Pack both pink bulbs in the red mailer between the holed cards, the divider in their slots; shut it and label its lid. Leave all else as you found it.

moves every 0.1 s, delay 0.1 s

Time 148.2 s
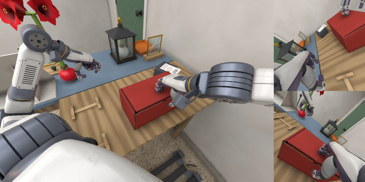C548 R527582317493599514453485587061t515509624i521584625m504587625r487585622l472587609e614522250 L444582351500600501421501438025t516481607i517425607m506457574r490460566l479461559e386592297 E532547

hold
Rm500497500
hold
R500500500499500500500
hold
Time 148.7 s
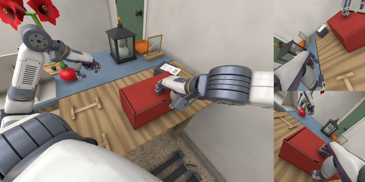C548 R527583316494599513453485587061t515509624i521585625m504584625r487585622l472588609e615523250 L444582351500600501421501438025t516481607i517425607m506457574r490460566l479461559e386592297 E532547

hold
R500493500t500506500i500494500m500493500r500494500l500494500
R500484501t500512500i500488500m500488500r500488500l500487500
R501471502501500501500t500512500i500488500m500488500r500488500l500488500e499484490
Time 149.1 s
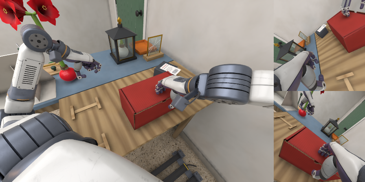C548 R527582316493599512453486587058t515510624i521584625m504582625r487584622l473586609e614522250 L444582351500600501421501438025t516481607i517425607m506457574r490460566l479461559e386592297 E532547

R504463505502498503500t500511500i500488500m500493500r500488500l500489500e502485486
R513468517505496508500t500508500i500495500m500495500r500494500l500495500
R523480531508494512500t500502500i500496500m500496500r500495500l500496500
R531492542509494514500t500503500m500497500
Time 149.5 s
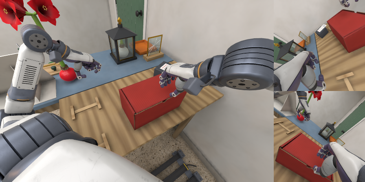C548 R530570320488598516452481585031t515523624i521569625m504570625r487570622l472571609e616519245 L445582351501600501421501438025t516481607i517425607m506457574r490460566l479461559e387593297 E532547

R534496546510495514500t500505499i500496499m500498499
R533498546512496513500t500502500i500499500m500499500
R533499545513498512500m499500500
R534502546514499512500m500501500e504551506
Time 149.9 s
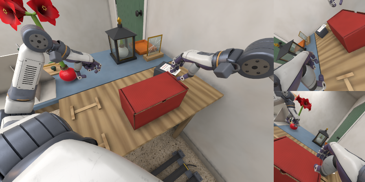C548 R541567337468591527451460577024t515528624i521566625m504567625r487567622l472570609e623536244 L444582351500600501421501438025t516481607i517425607m506457574r490460566l479461559e386593297 E532547

R534506545515499511500e499557508
R533511542516500511500
R530515536517501510500
R528521531518502509500
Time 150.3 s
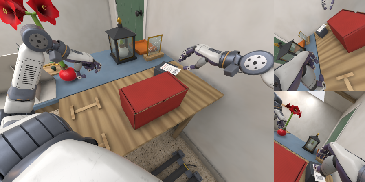C548 R555568356454577544459438566026t515526624i521567625m504568625r487567622l472570609e622559247 L444581351500600501421501438025t516481607i517425607m506457574r490460566l479461559e386592297 E532547

R524525527519503507500
R521528525518503506500
R519527524517503505500
R514522519513503503500
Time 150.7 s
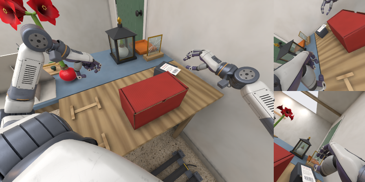C548 R566576369448558563469419549026t515526624i521567625m504568625r487567622l472570609e612588250 L444581351500600501421501438025t516481607i517425607m506457574r490460566l479461559e386592297 E532547

R509515512509502501500
R504506506505501500500
hold
hold
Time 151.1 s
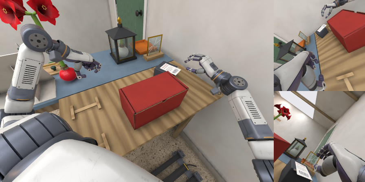C548 R571583375449547572472412538026t515526624i521567625m504568625r487567622l472570609e601598254 L444581351500600501421501438025t516481607i517425607m506457574r490460566l479461559e386592297 E532547

R499500500500500500500
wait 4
R500499500
hold
R500499500
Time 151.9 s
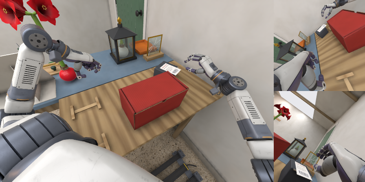C548 R570583375449547572472412538026t515526624i521567625m504568625r487567622l472570609e601599254 L444581351500600501421501438025t516481607i517425607m506457574r490460566l479461559e386592297 E532547

hold
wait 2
R499506501
R498513502e496503501
R497523504e491507502
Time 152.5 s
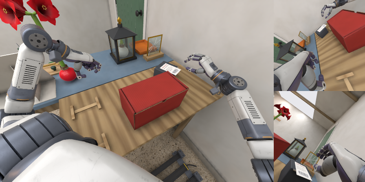C548 R570583375449547572472412538026t515526624i521567625m504568625r487567622l472570609e601599254 L444581351500600501421501438025t516481607i517425607m506457574r490460566l479461559e386592297 E532547

R497530505e486510503
R496535506500499501500e483511505
R494534507
R491523512
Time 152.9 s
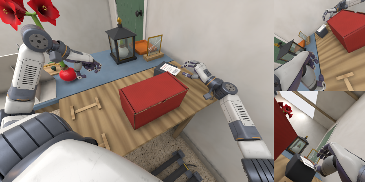C548 R569595377448547572473411538026t515526624i521567625m504568625r487567622l472570609e596603255 L444582351500600501421501438025t516481607i517425607m506457574r490460566l479461559e386593297 E532547

R488513515
R489504515
R491503512
R495501507
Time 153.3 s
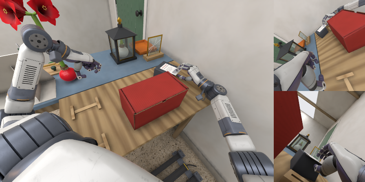C548 R565602382447546571473411537026t515526624i521567625m504568625r487567622l472570609e589603261 L444582351500600501421501438025t516481607i517425607m506457574r490460566l479461559e386593297 E532547

R499500503
hold
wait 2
Rt500505500i500495500m500496500r500494500l500495500
hold
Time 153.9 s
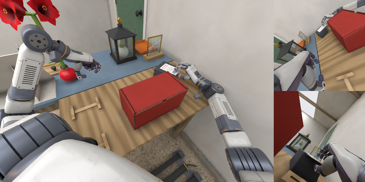C548 R564602384448546572473411537026t515526624i521567625m504568625r487567622l472570609e587602263 L444582351500600501421501438025t516481607i517425607m506457574r490460566l479461559e386593297 E532547

Rt500505500i500495500m500496500r500494499l500495500
Rt500504500i500495500m500496500r500494499l500495500
Rt500504500i500495500m500496500r500494500l500495500
Rt500504500i500495500m500496500l500495500
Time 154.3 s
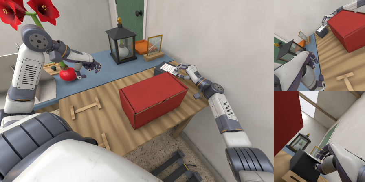C548 R564602384448546571473411537015t515532624i521561625m504563625r487560621l472564609e587602263 L444582351500600501421501438025t516481607i517425607m506457574r490460566l479461559e386593297 E532547

Rt500504500i500494500m500496500r500495500l500494500
Rt500504500i500495500m500496500r500494500l500494500
Rt500505500i500494500m500495500l501494500
Rt500505500i500499499m500495500
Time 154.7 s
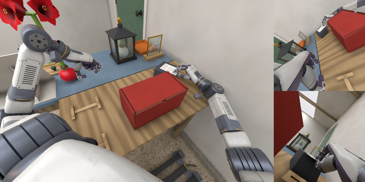C548 R564602384448546571473411537005t515537624i521555626m504558625r487553622l472557609e587602263 L444582351500600501421501438025t516481607i517425607m506457574r490460566l479461559e386593297 E532547

Rt499500500m500495500r500499499
Rt500503499i500497499m499500500r500498499l500497500
Rt500508498i499493499l500496500
Rt501513496i499492498m500499499l500497500
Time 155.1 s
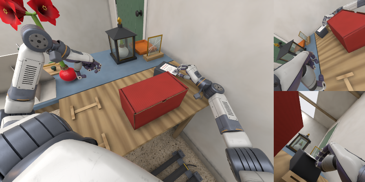C548 R564602384448546572473411537002t515537625i521554625m504554626r487552622l473552609e587602263 L444582351500600501421501438025t516481607i517425607m506457574r490460566l479461559e386593297 E532547

Rt501514495i499491497m501498498r501498499
Rm501497498r501497499
Rt501511496i499491497
hold
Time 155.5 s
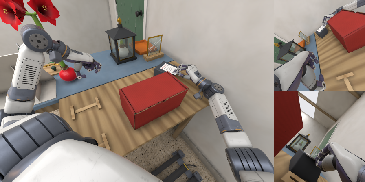C548 R564601384448546572473411537000t515540624i521553626m504554624r487552622l473549609e587602263 L444582351500600501421501438025t516481607i517425607m506457574r490460566l479461559e386593297 E532547

hold
R500496500r501496498
R502489499
R503482497
R505478496m500499500r500498499
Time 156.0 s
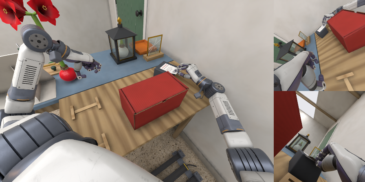C548 R564599384448546572473411537000t515540624i521552626m504553624r488551622l473549609e588601262 L444582351500600500421501438025t516481607i517425607m506457574r490460566l479461559e386593297 E532547

R505477496
R504477497
R503476497e514490497
R503477497
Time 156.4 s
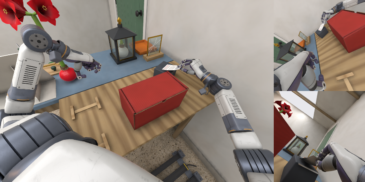C548 R566590383448546571473411538000t515541624i521552626m504554625r488549621l473549609e592599261 L444582351500600501421501438025t516481607i517425607m506457574r490460566l479461559e386593297 E532547

R504477497
R504477497t502509497m500497499
R502476496500496500500
R500474495501492501500
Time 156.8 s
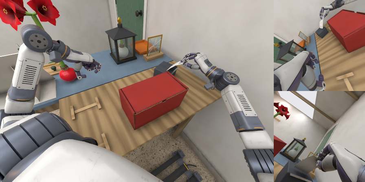C548 R567581381448546572473411538000t515541624i521552626m504554625r488549621l473549609e597595260 L444582351500600501421501438025t516481607i517425607m506457574r490460566l479461559e386593297 E532547

R495469491501488501500
R490465486501484501500
R485464481501481502500e504478510
R481466478501480502500e502479510
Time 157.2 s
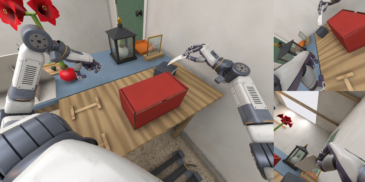C548 R565568377437545563468411532000t515541624i521552626m504554625r488549621l473549609e599588263 L444582351500600501421501438025t516481607i517425607m506457574r490460566l479461559e386593297 E532547

R478472476501480502500e498485509
R476477474501480502500e496489508
R475483473501480502500
R474488472501480502500
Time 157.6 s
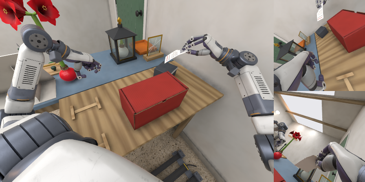C548 R555556367420542543463409520000t515541624i521552626m504554625r488549621l473549609e599582267 L444582351500600501421501438025t516481607i517425607m506457574r490460566l479461559e386593297 E532547

R474494473500481502500
R473498473500480502500
R473503473500480502500e489503506
R474506473500480503500e488504506
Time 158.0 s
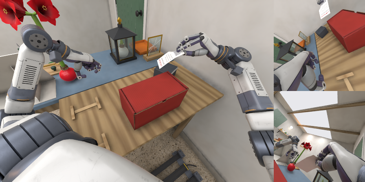C548 R544553355410540520461408509000t515541624i521552626m504554625r488549621l473549609e595582270 L444582351500600501421501438025t516481607i517425607m506457574r490460566l479461559e386593297 E532547

R475509474499481502500
R474510475499480502500
R475510476499481502500
R477509479499483502500
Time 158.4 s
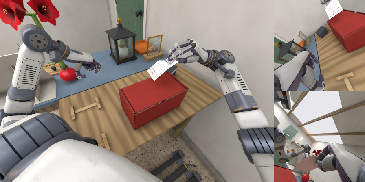C548 R533556343407537494463407499000t515541624i521552626m504554625r488549621l473549609e590584273 L444582351500600501421501438025t516481607i517425607m506457574r490460566l479461559e386593297 E532547

R483508485499488501500e491501505
R490505490499492501500e496499503
R496502495500496500500e499497502
R498501498500498500500e499499501
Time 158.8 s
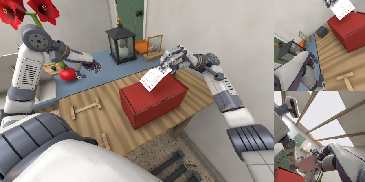C548 R526559335409534476466406493000t515541624i521552626m504554625r488549621l473549609e585585274 L444582351500600501421501438025t516481607i517425607m506457574r490460566l479461559e386593297 E532547

hold
hold
hold
hold
